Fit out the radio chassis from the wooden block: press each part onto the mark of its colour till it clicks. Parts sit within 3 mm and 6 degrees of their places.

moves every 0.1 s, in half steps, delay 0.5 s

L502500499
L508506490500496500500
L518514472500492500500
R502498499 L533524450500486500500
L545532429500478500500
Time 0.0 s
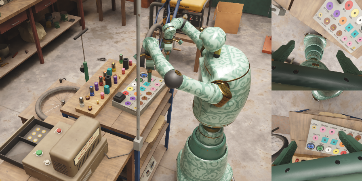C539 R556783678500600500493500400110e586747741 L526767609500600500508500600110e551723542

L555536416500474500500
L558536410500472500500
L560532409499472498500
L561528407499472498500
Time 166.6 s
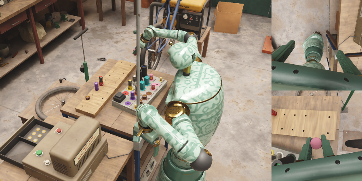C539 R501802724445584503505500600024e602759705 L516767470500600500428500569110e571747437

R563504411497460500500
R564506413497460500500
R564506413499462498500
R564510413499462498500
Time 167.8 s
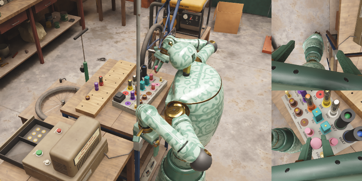C539 R539808673459584464434499575024e635769692 L516767470500600500428500569110e571747437

R500502500
hold
hold
hold
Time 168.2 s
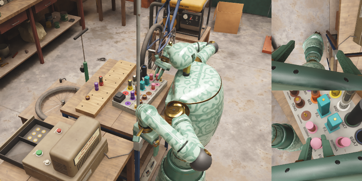C539 R540821672460584462432500573024e635769692 L516767470500600500428500569110e571747437

R499518498
R497536500
R498544501
R500538500
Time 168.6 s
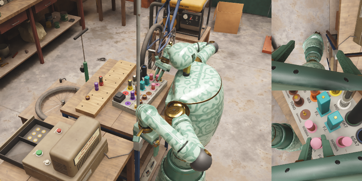C539 R540822672460584463432500573024e635769692 L516767470500600500428500569110e571747437

R500522500
hold
hold
R500500500
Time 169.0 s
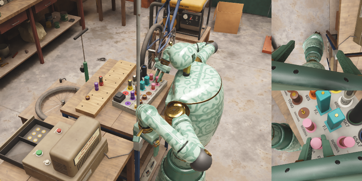C539 R539828672460584462432501573024e633768693 L516767470500600500428500569110e571747437

hold
R500506500
R498514497
R498522497e492506503
R495528496
R496522498
R497514500
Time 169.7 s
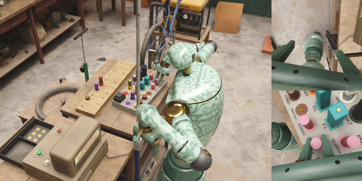C539 R540831672460584463432500573024e633768693 L516767470500600500428500569110e571747437

R499510498
hold
hold
hold
